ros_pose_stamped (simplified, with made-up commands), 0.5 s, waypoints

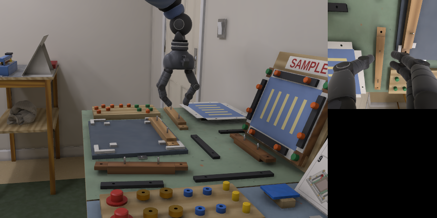R 813 320 88, -1 0 -100, -98 -18 1, 43, tips 0 -34 176, 15 32 178, -15 32 178. Base. Camera 732 -895 339, 3 97 -23, 100 -2 3
pose: {position: {x: 0.8127, y: 0.3201, z: 0.0876}, orientation: {x: 0.769, y: -0.639, z: -0.004, w: 0.005}}
gripper: {position: 0.0429}
thumb: {thumb_x: 0.0000, thumb_y: -0.0335, thumb_z: 0.1765}
index: {index_x: 0.0152, index_y: 0.0319, index_z: 0.1782}
middle: {middle_x: -0.0152, middle_y: 0.0320, middle_z: 0.1783}
base: {forward: 0.0000, left: 0.0000, turn_left: 0.000}

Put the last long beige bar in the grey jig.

pose: {position: {x: 0.8149, y: 0.3583, z: 0.0818}, orientation: {x: 0.765, y: -0.644, z: 0.000, w: 0.004}}
gripper: {position: 0.0430}
thumb: {thumb_x: 0.0000, thumb_y: -0.0339, thumb_z: 0.1764}
index: {index_x: 0.0152, index_y: 0.0320, index_z: 0.1781}
middle: {middle_x: -0.0152, middle_y: 0.0321, middle_z: 0.1782}
base: {forward: 0.0000, left: 0.0001, turn_left: 0.000}
